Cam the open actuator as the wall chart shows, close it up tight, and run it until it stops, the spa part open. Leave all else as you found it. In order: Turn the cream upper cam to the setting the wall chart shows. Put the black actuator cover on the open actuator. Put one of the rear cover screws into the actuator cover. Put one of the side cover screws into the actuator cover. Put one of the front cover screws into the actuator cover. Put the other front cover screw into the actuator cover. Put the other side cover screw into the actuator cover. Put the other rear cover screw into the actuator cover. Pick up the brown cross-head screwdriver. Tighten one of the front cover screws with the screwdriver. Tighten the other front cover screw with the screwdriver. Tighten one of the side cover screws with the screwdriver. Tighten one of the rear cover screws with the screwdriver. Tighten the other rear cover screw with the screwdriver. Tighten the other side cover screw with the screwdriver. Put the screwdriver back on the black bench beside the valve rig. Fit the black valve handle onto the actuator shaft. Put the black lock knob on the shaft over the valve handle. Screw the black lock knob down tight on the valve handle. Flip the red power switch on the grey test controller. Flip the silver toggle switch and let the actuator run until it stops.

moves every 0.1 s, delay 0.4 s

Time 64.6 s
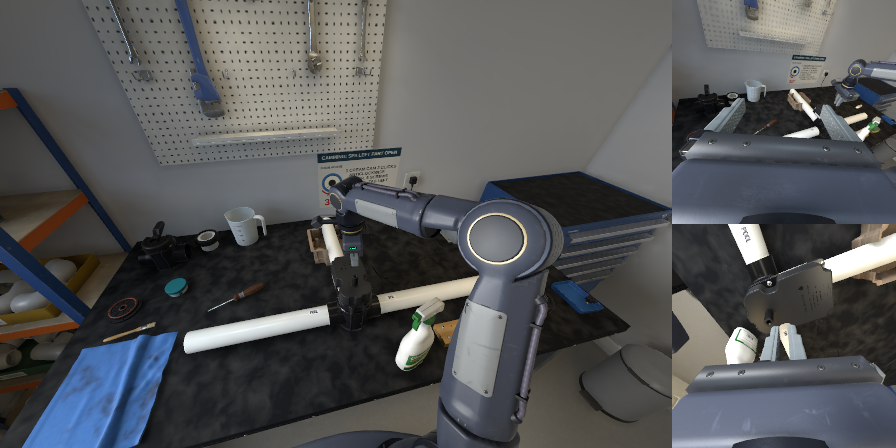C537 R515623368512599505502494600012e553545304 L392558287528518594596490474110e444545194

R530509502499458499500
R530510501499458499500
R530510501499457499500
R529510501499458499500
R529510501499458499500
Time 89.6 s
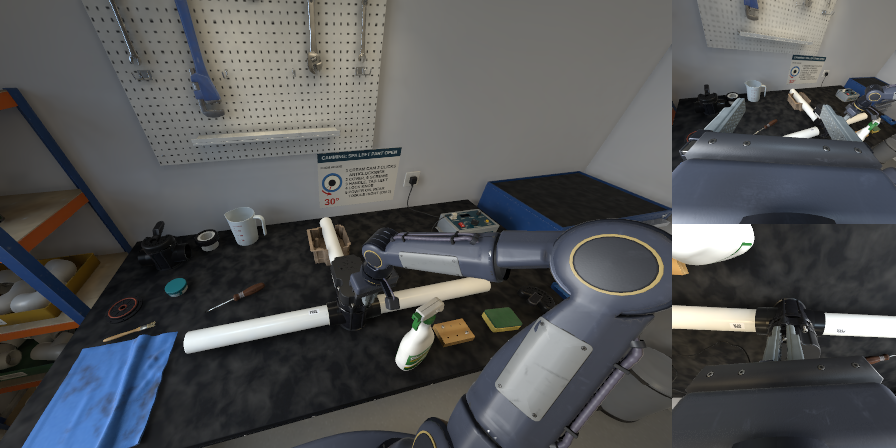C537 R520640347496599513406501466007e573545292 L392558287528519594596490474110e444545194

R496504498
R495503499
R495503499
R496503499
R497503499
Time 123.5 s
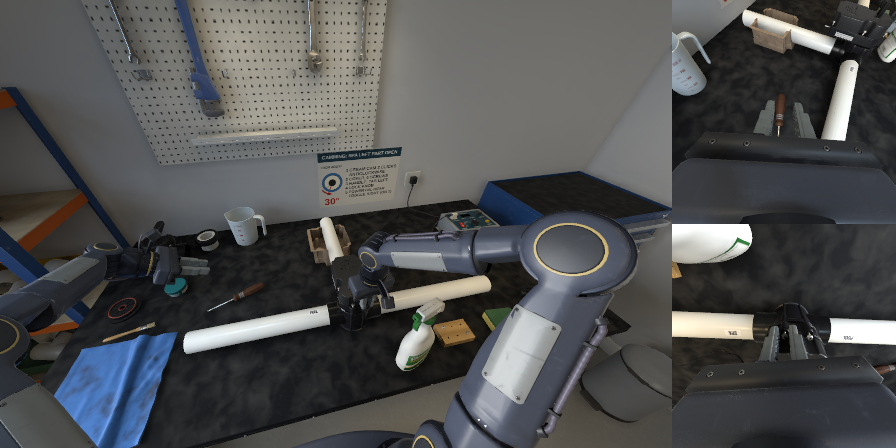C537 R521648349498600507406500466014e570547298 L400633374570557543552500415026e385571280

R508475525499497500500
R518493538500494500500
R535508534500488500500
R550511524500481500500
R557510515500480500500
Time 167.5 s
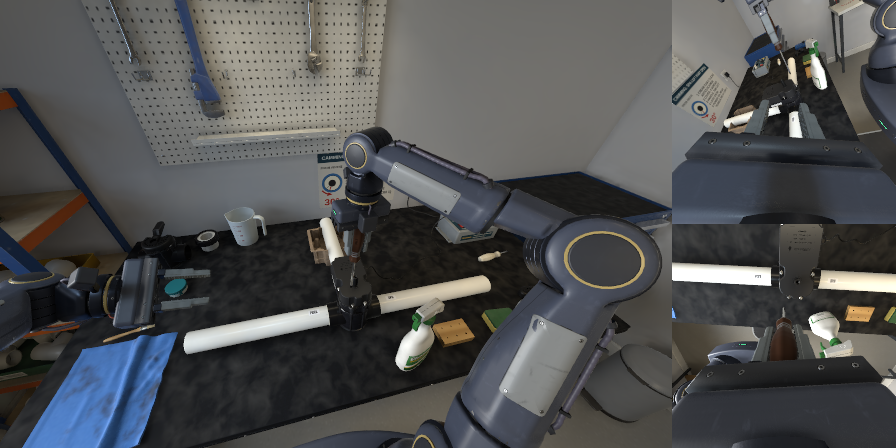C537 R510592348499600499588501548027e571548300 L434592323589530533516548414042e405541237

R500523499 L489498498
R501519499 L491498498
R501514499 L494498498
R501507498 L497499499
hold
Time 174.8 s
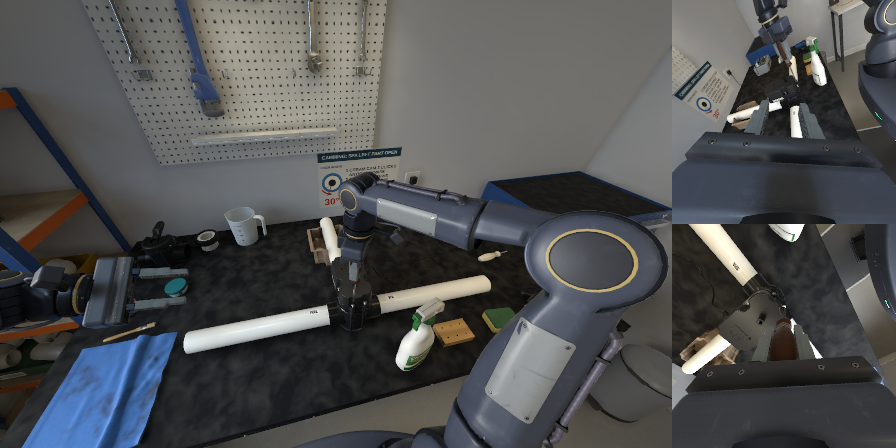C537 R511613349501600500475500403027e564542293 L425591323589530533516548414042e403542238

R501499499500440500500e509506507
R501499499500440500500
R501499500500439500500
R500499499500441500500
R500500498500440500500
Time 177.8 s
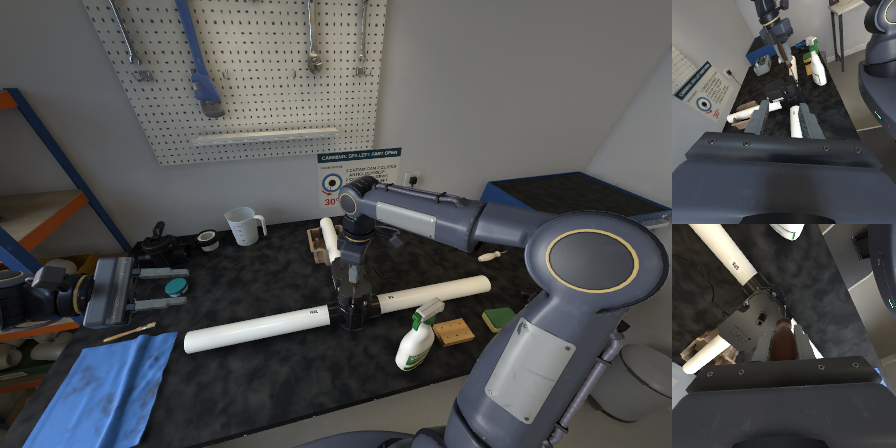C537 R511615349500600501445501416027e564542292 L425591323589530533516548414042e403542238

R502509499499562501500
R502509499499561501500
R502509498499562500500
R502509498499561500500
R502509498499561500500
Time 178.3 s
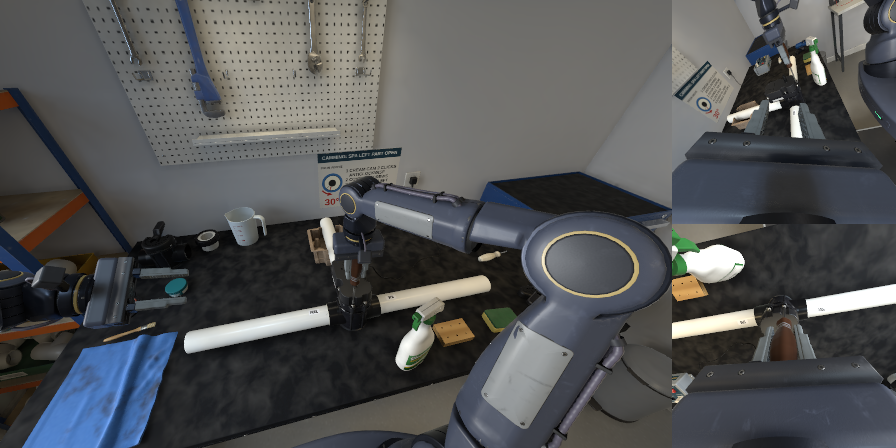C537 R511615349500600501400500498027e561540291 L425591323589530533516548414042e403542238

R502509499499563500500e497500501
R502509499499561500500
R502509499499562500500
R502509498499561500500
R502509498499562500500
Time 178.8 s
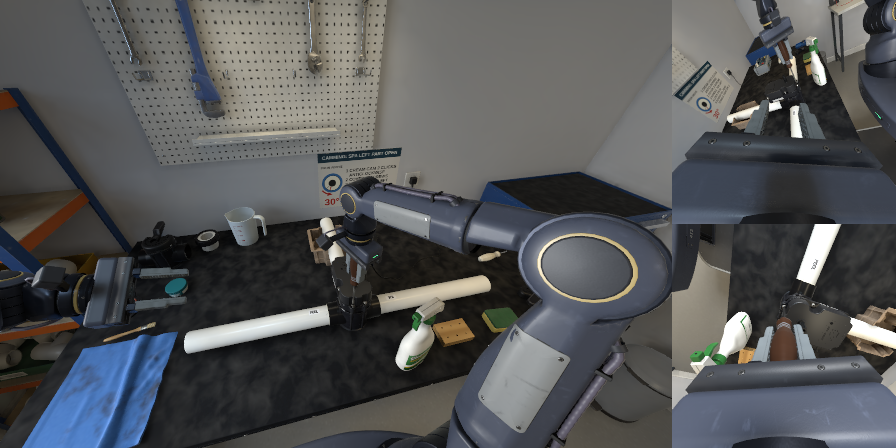C537 R511615349499600501451499587027e559539289 L425591323589530533516548414042e403542238

R502509498499558500500
R502509498498538500500
hold
hold
hold
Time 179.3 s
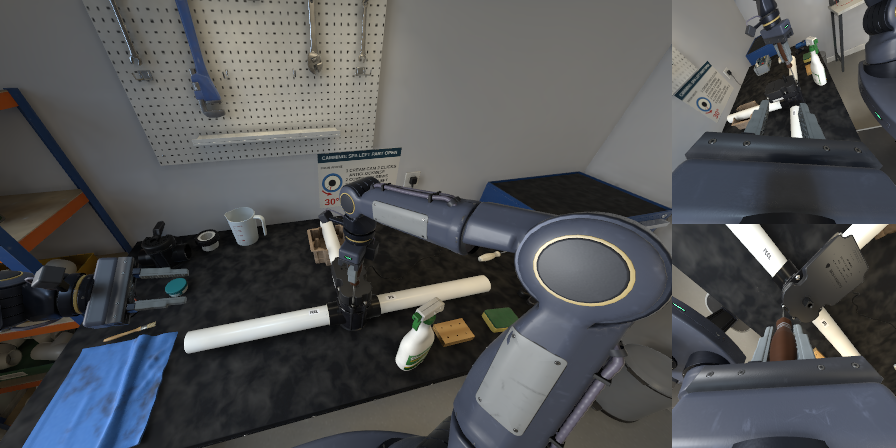C537 R511615349500600502554499584027e557538287 L425591323589530533516548414042e403542238

R502502499499501500500
R501496500499496500500
R501495500499476500500
R501496499500454500500
R501499498500443500500
R501499498500441500500
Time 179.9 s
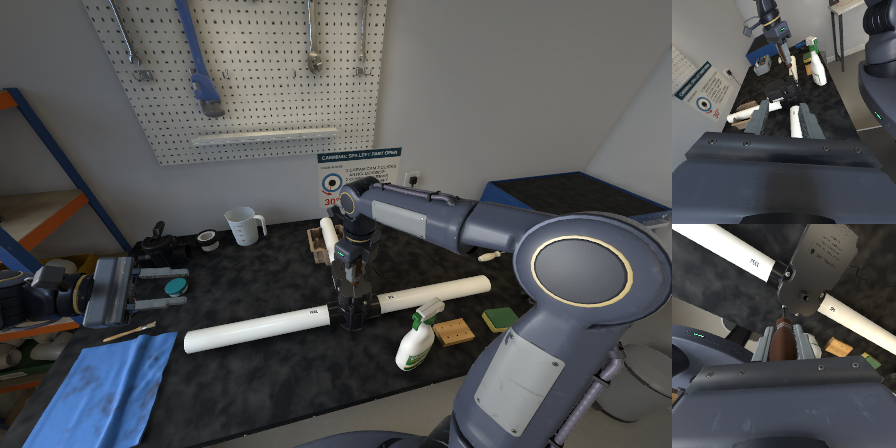C537 R511615349499600501571500571027e556538287 L425591323589530533516548414042e403542238

R500499499500440500500
R501499499500440501500
R501500499500440500500
R501500499500440500500
R501500498500440500500
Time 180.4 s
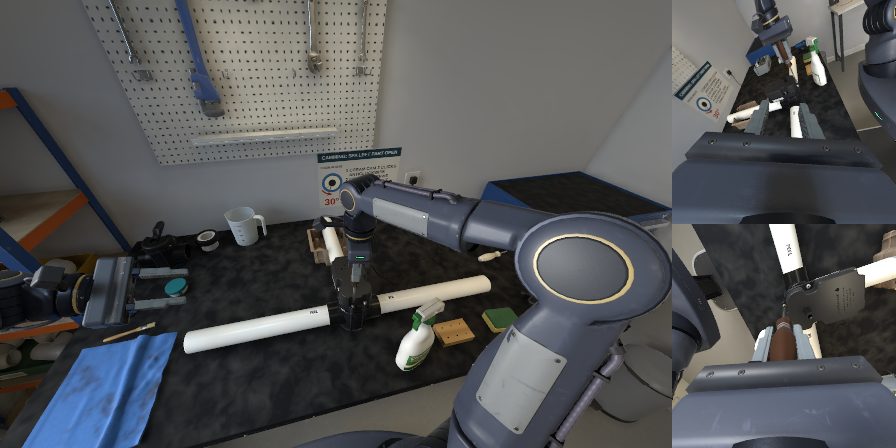C537 R511614349500600500493500600027e558538288 L425591323589530533516548414042e403542238

R501499499500440500500
R501499499500440500500
R501499499500439500500e506504507
R501500499500440500500
R501500499500442500500
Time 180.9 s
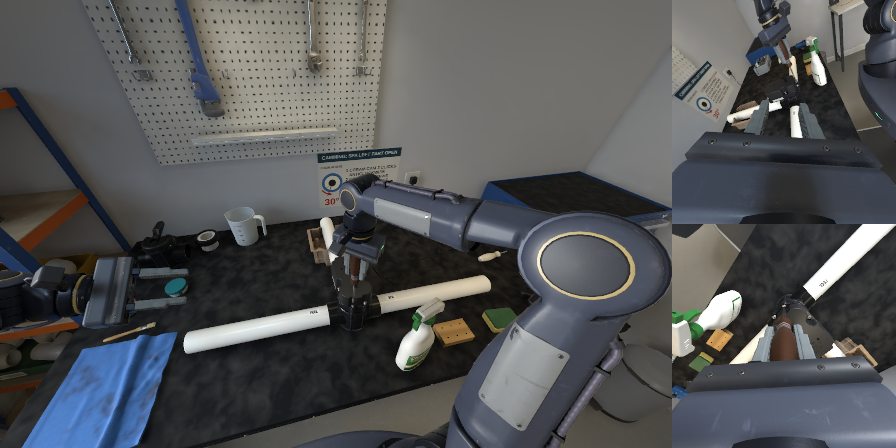C537 R511614348500600499408500540027e560539289 L425591323589530533516548414042e403542238

R501499499500440500500
R501499499500440500500
R501499499500440500500
R500500499500441500500
R500500499500439500500
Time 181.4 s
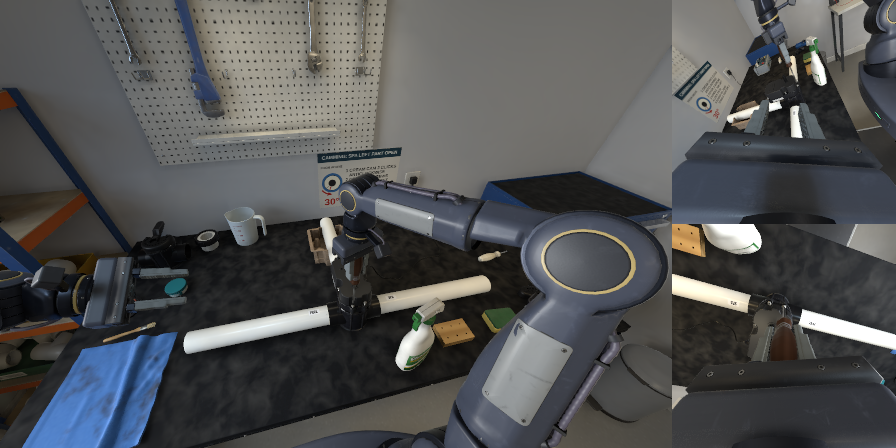C537 R511614348500600499422500438027e562541292 L425591323589530533516548414042e403542238

R501500499500440500500
R501499499500440500500
R501499500500441500500e508505506
R500499500500441501500
R501499499500439501500
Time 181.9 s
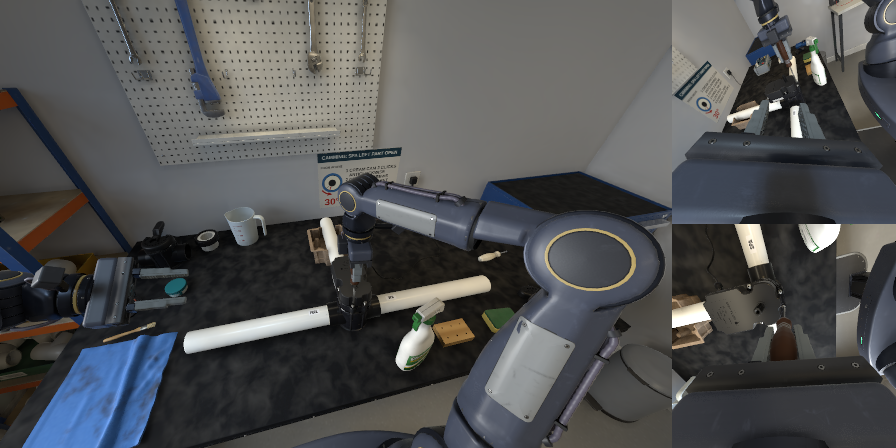C537 R511614349501600500518499402027e565543293 L425591323589530533516548414042e403542238

R501499499501440500500
R500499499501440500500
R500500499500440500500
R500500499500445500500e508509510
R500499499500465500500
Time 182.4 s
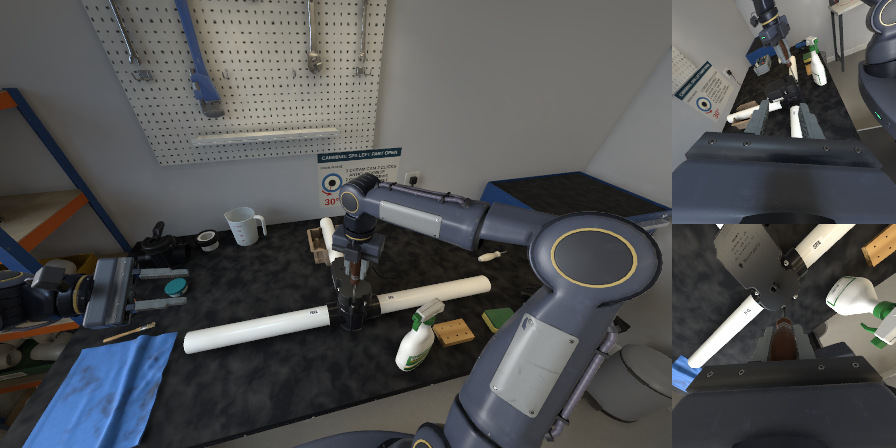C537 R511614349500600501598500480027e569545296 L425591323589530533516548414042e403542238

R501499499
R501499499500498500500
hold
hold
R500504498
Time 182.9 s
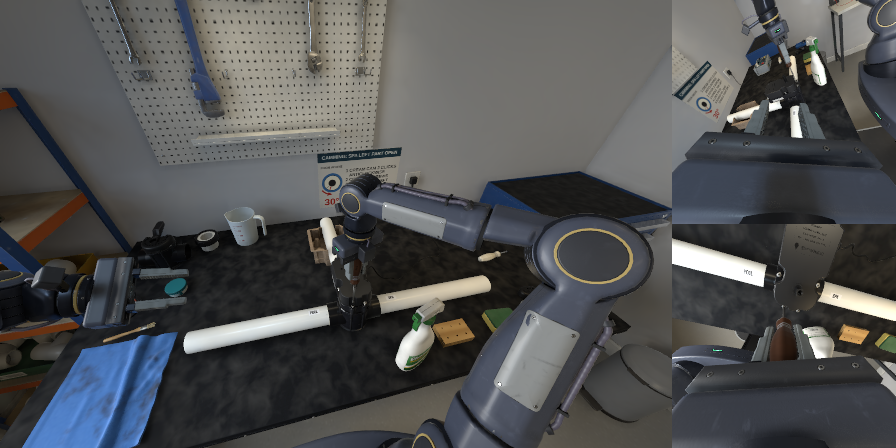C537 R511614349500600501585500552027e572548299 L425591323589530533516548414042e403542237

R500508498500504500500
R501508499499524500500
R501508499499546500500
R501509498499559500500
R502509498500561500500
R502509498500562501500
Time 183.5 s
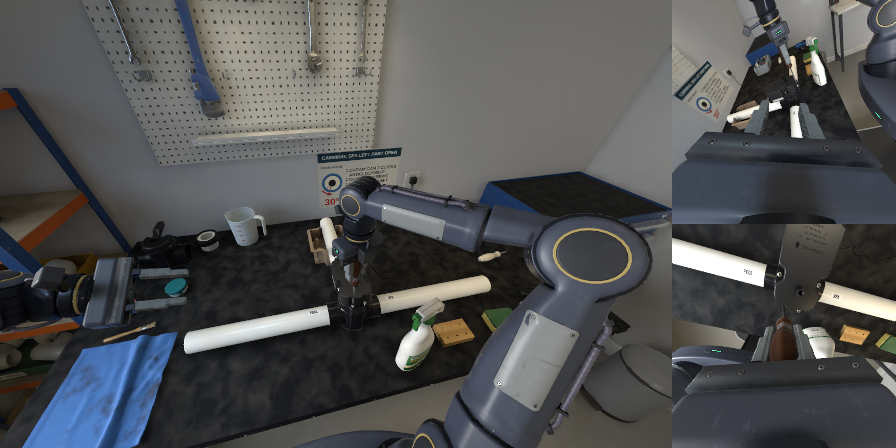C537 R511615349500600501591500542027e571548299 L425591323589530533516548414042e403542238

R502509498499562501500
R502509498499563500500
R502509498499561500500
R502509498499562500500
R502509498499562501500
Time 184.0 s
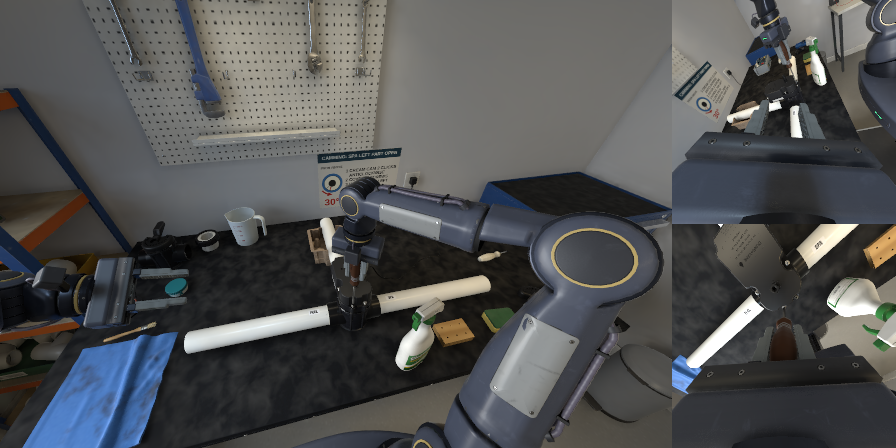C537 R511615349500600502581501441027e567544295 L425591323589530533516548414042e402542238

R502509498498562501500
R501509498498561501500
R501509498498561500500
R501509498499561500500
R501509498499563501500
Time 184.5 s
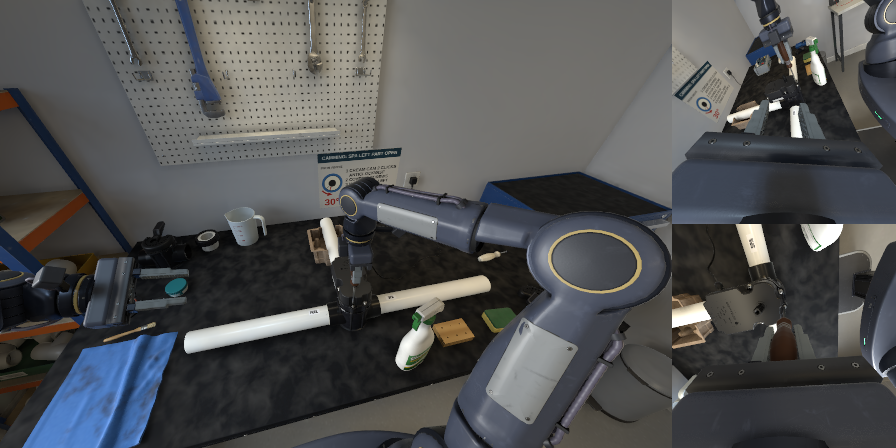C537 R511615349500600501486501401027e564542293 L425591323589530533516548414042e403542238

R501509498499563501500e497500501
R501509498499562501500
R501509498499561501500
R501509498499562501500
R501509499498562501500
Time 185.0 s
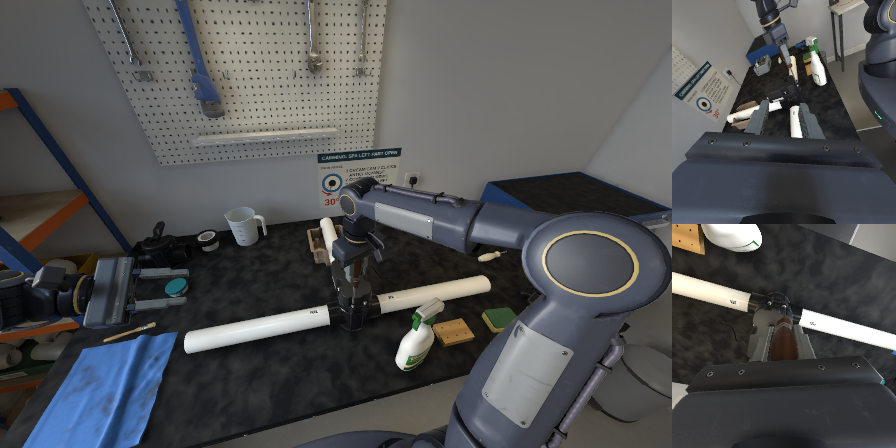C537 R511615349500600501410501457027e562541291 L425591323589530533516548414042e403542238

R502509499498563501500
R502509498499561500500
R501509498499562500500
R501509498499563500500
R502509498499562500500
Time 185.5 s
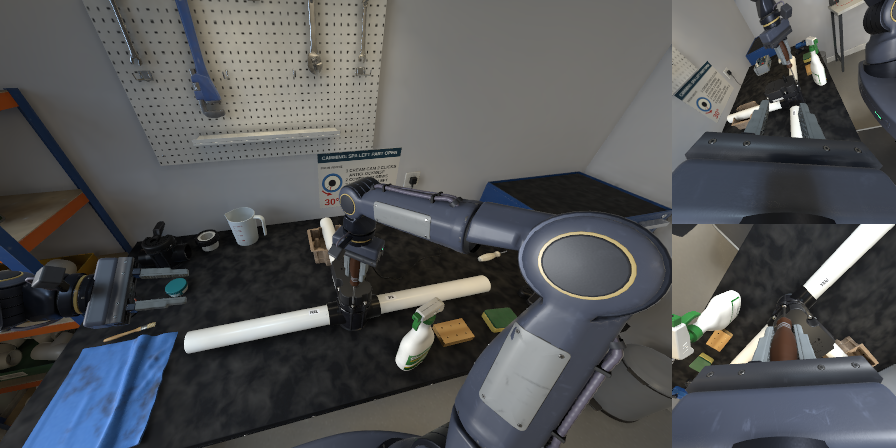C537 R511615349500600500426500567027e559539289 L425591323589530533516548414042e403542238

R502509498499562500500
R502509498499561500500
R502509498498557500500
R502509498498537500500
R502509498498516500500
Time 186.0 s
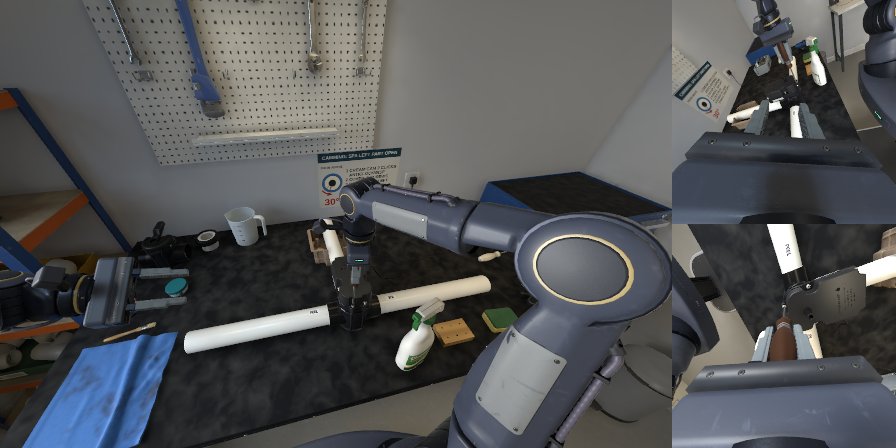C537 R511615349500600501515499599027e557538288 L425591323589530533516548414042e403542238

hold
hold
hold
R501502498
R501496499499496500500
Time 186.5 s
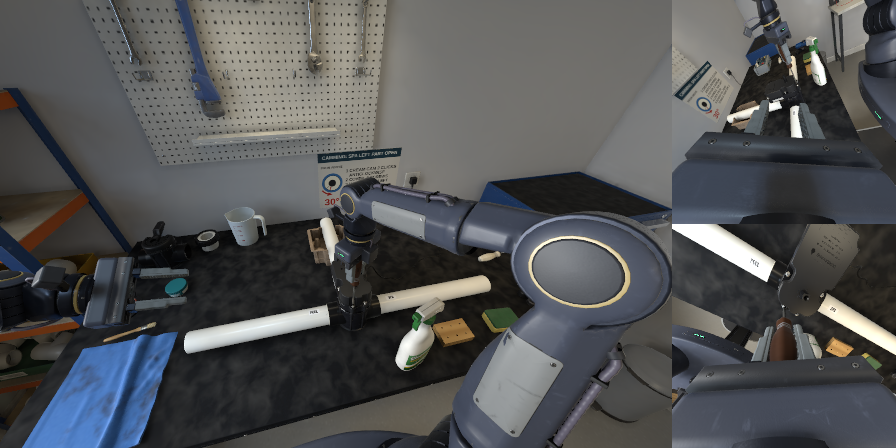C537 R511615349499600501571500570027e556538287 L425591323589530533516548414042e403542238

R500495499499475500500
R500496499500454500500
R501498499501442500500
R501499499500440500500
R501499499500440500500e507503506
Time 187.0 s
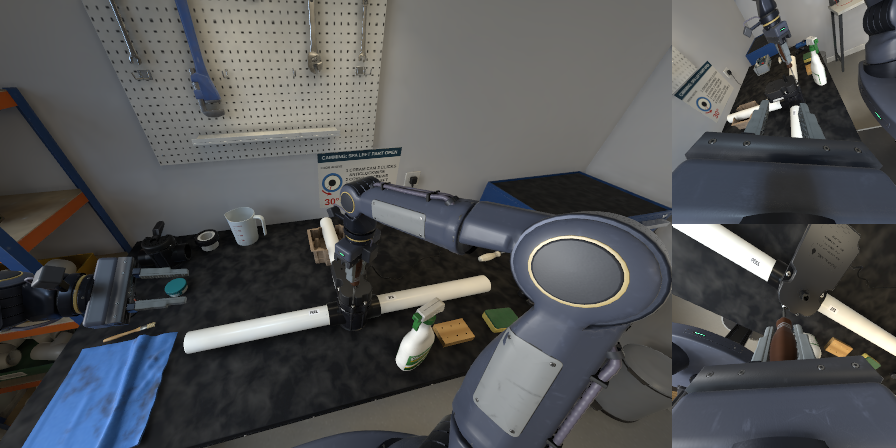C537 R511614348499600500562501579027e556538286 L425591323589530533516548414042e403542238

R501500499500441500500
R501500499500441500500
R500499498500441500500
R501499499500441500500
R501499499500439500500
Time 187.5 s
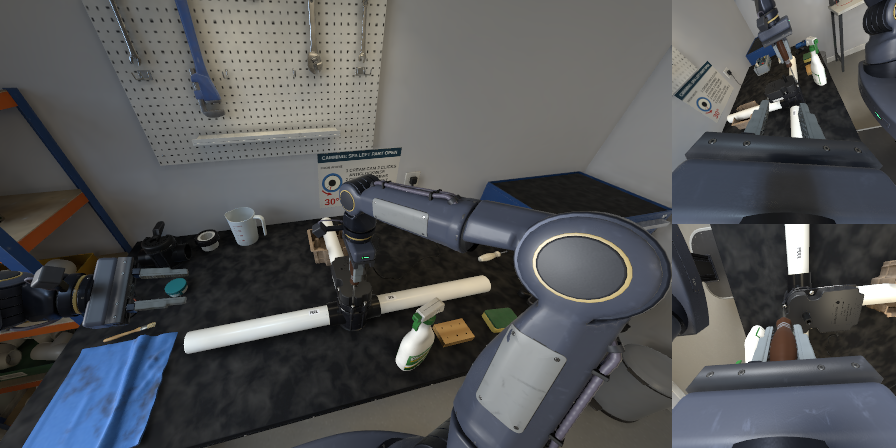C537 R511614349500600500471500596027e558539288 L425591323589530533516548414042e403542238

R501500499500440500500
R501500499500441500500
R501500499500439500500
R501499499500441500500
R501499499500440500500
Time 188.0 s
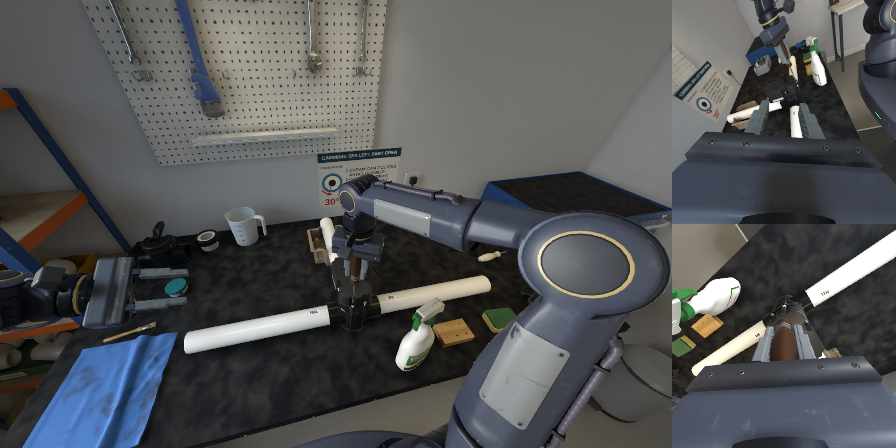C537 R511614348500600499402500520027e560540290 L425591323589530533516548414042e403542238

R501499499500441500500
R501499499500440500500
R501500500500441500500
R501500499500440500500e507505506
R500499499500440500500
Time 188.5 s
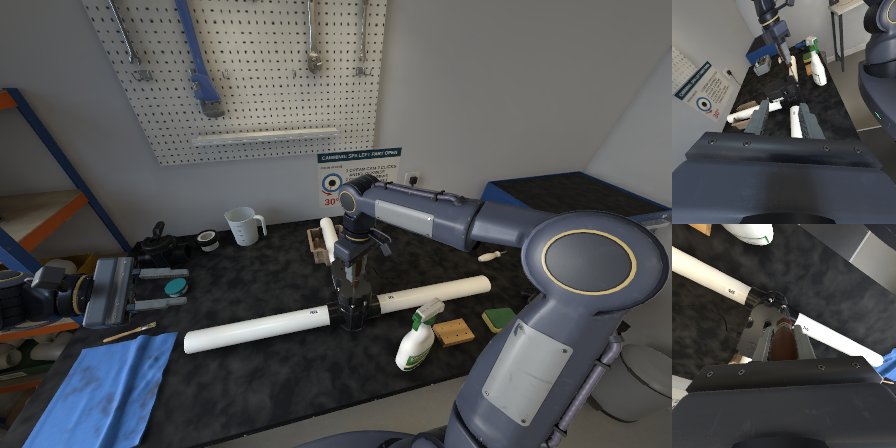C537 R511614348501600500446500416027e563541292 L425591323589530533516548414042e403542238

R501499499500439500500
R500499500500440500500
R500500499500439500500
R500499499500441501500
R501499499500441501500
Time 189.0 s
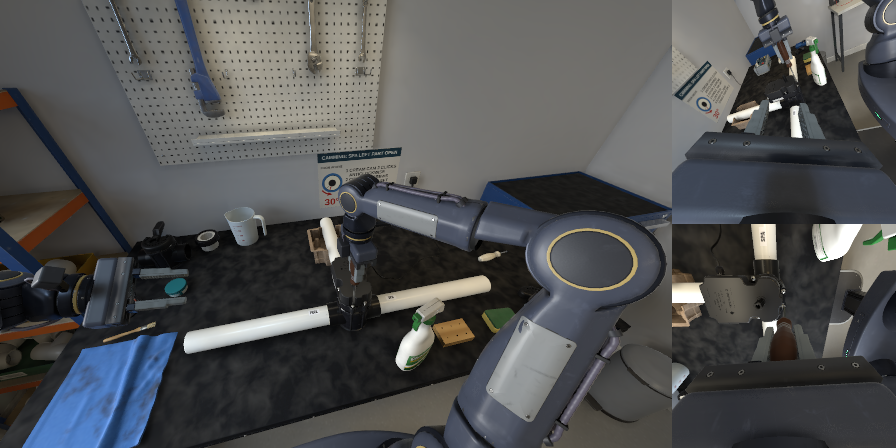C537 R511614349501600500548500412027e566543294 L425591323589530533516548414042e403542238

R501499499500441500500
R501500499500440500500e509508509
R500500499500445500500
R500500499500464501500
hold
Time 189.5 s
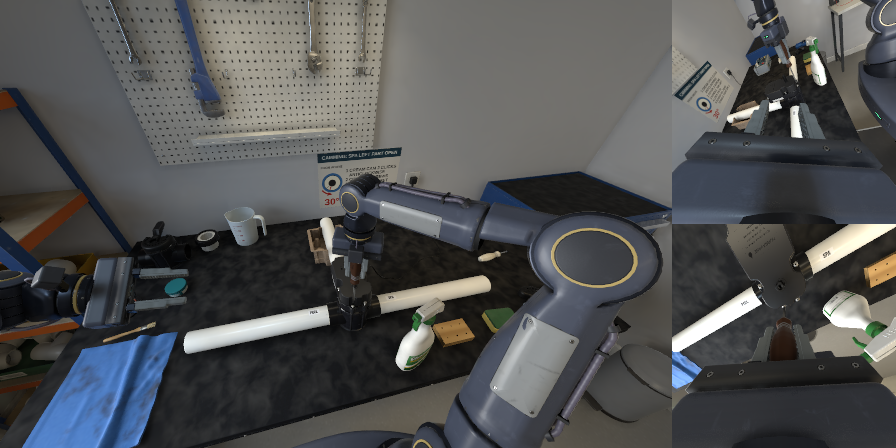C537 R511614349500600500600500502027e569546297 L425591323589530533516548414042e403542238

hold
hold
R501503499501500499500
R502507499501503499500
R501508499500523499500
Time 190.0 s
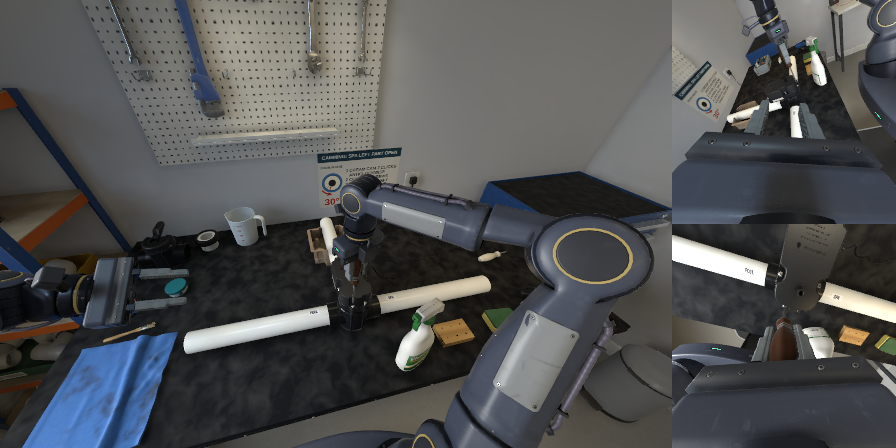C537 R511614349499600500585501552027e571548299 L425591323589530533516548414042e403542238

R502508499500546500500
R502508499500560500500
R502508498499562500500
R502508498499562500500
R502508498499561500500
R502508498499563500500
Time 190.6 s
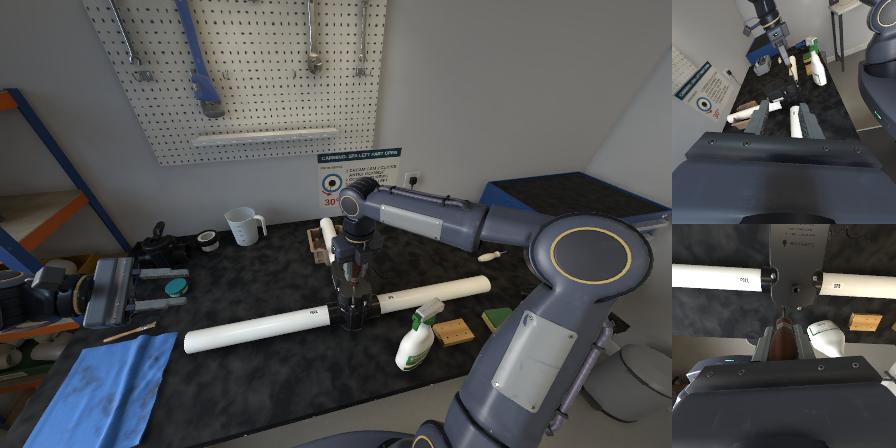C537 R511615349500600501597500524027e570547298 L425591323589530533516548414042e403542238

R502508497498561500500
R502508497498561500500
R502508497498561500500
R502508498498562500500
R502508498498562500500
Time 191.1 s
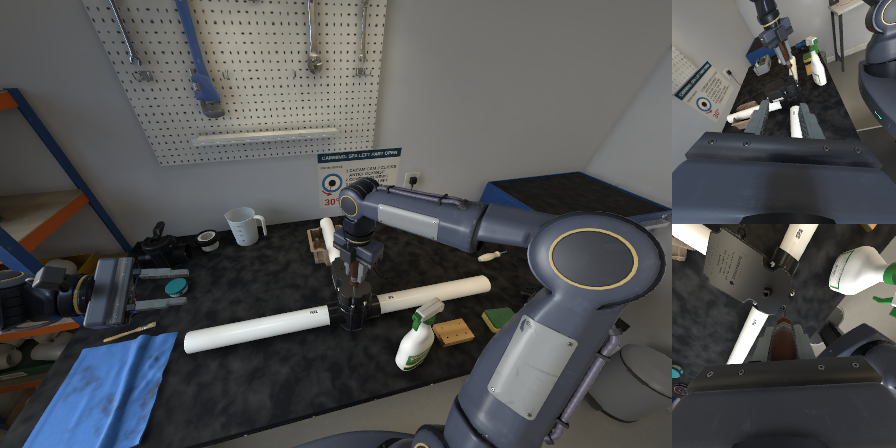C537 R511615349500600501566501425027e566544295 L425591323589530533516548414042e402542238

R502508498498563501500
R502508497499562501500e497500500
R501508497499562500500
R501508498498562500500
R502508499498562501500
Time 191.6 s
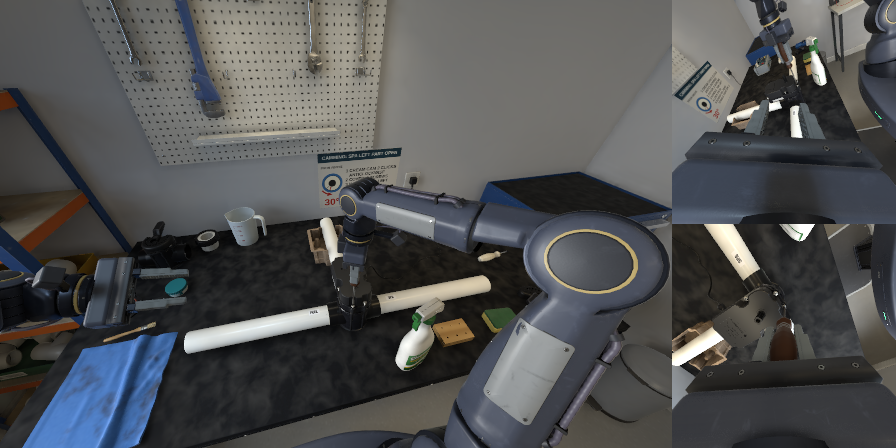C537 R511615349500600501455501411027e563541292 L425591323589530533516548414042e403542238

R502508498499563501500
R501508498499562500500
R501508498499563500500
R502508499499562500500
R502508499499561501500
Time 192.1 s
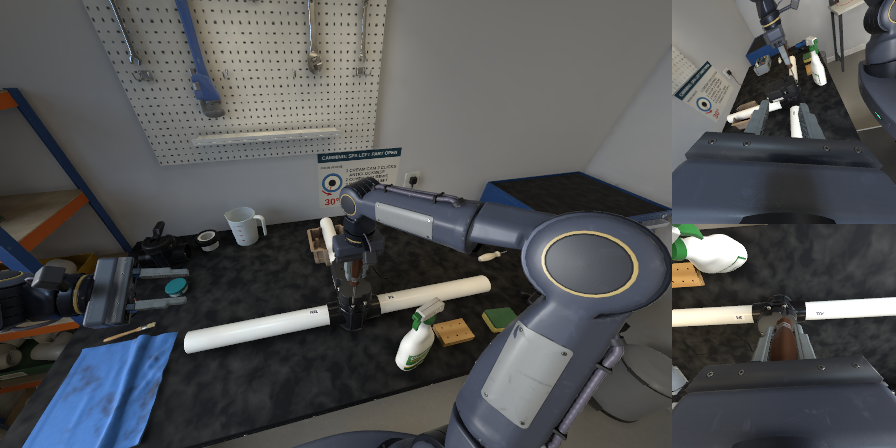C537 R511615349500600501401500487027e561540290 L425591323589530533516548414042e403542238

R502508499499561500500
R502508499499563500500
R502508498499561500500
R502508498499561500500
R502508498499562500500
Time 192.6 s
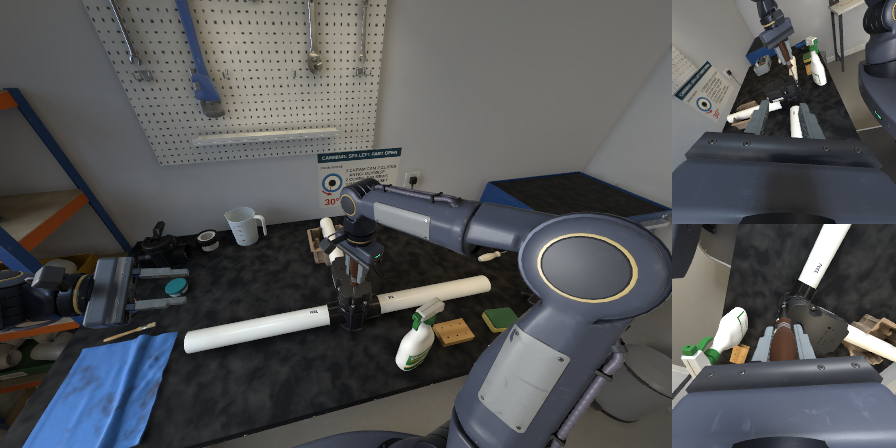C537 R511615349499600501452499588027e558539288 L425591323589530533516548414042e403542238

R502508499499559500500
R502508498499537499500
R502508498499515499500
hold
hold
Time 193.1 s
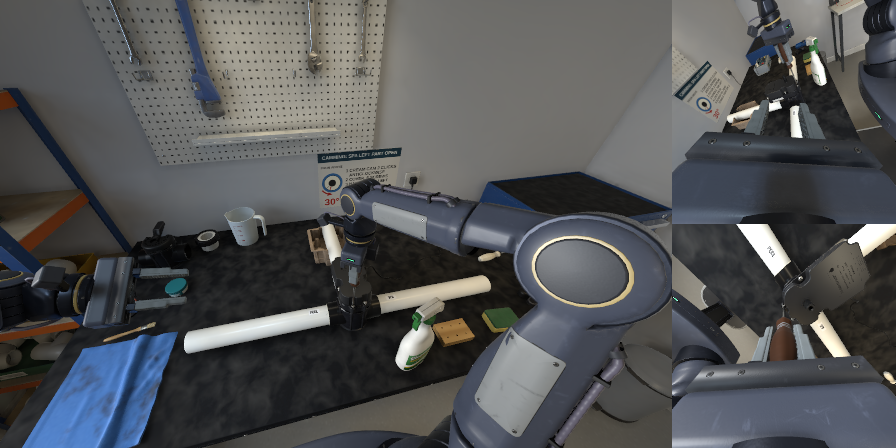C537 R511616349499600502547499588027e556538287 L425591323589530533516548414042e403542238

R502501500
R502496501499496500500
R502494500499475500500
R501496499500453500500
R500498498500443500500
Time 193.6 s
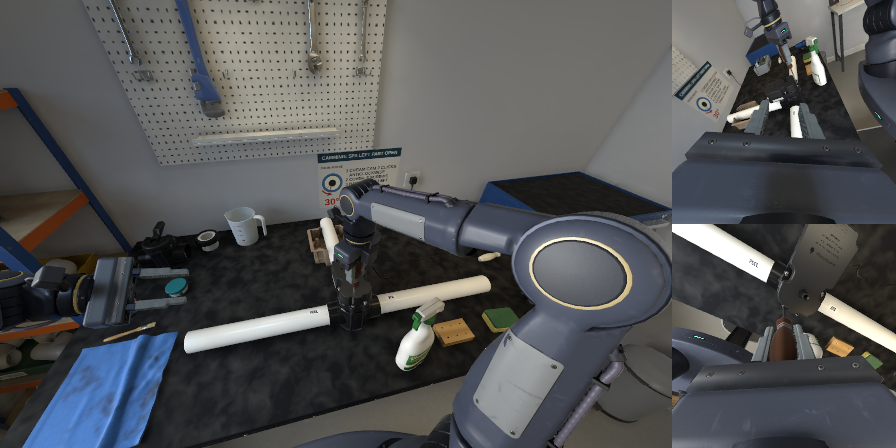C537 R511616349500600502572499569027e555537286 L425591323589530533516548414042e403542238

R501499499500441500500
R501499499500440500500
R501500499500439500500
R500500499500440500500
R501500499500441500500
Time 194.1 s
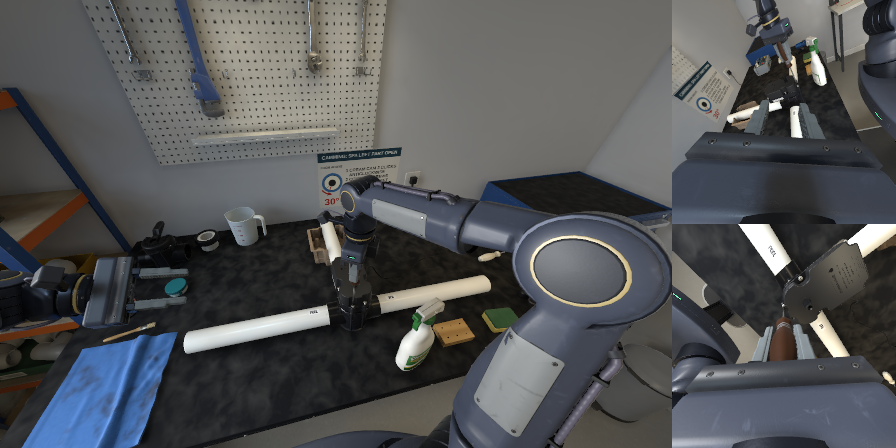C537 R511614349500600500526500597027e556538287 L425591323589530533516548414042e403542238

R501499499500440500500
R501499499500441500500
R501499499500439500500
R501500499500440500500
R501500499500439500500
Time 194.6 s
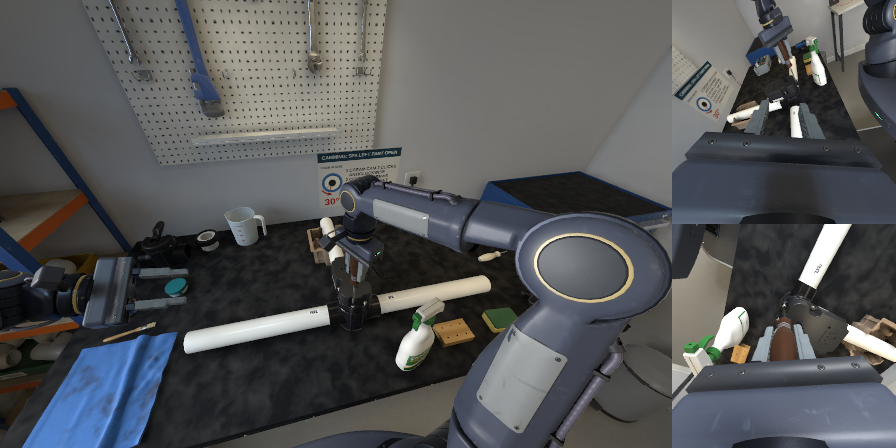C537 R511614349500600500426500568027e558539288 L425591323589530533516548414042e403542238

R501499499500440500500
R501499499500441500500
R501499499500440500500
R501500499500441500500e507504506
R500499499500440500500
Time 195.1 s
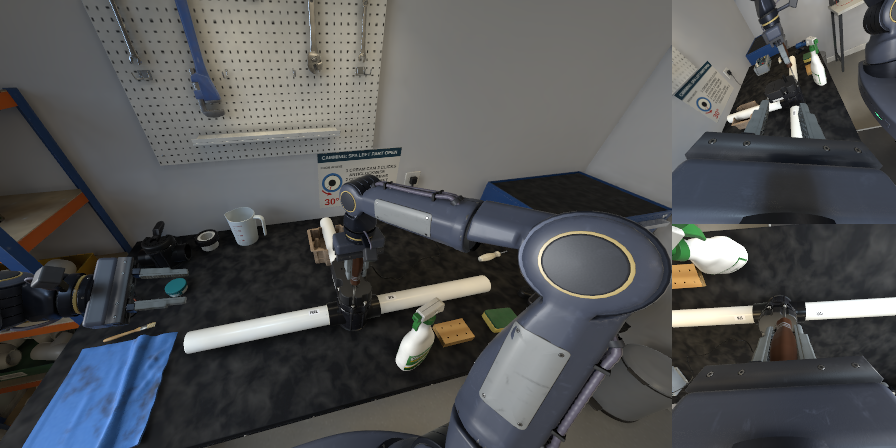C537 R511614349500600499406500466027e560540290 L425591323589530533516548414042e403542238

R501499499500440500500
R500499499500440500500
R501500499500439500500
R501500499500440500500
R501499499500441500500
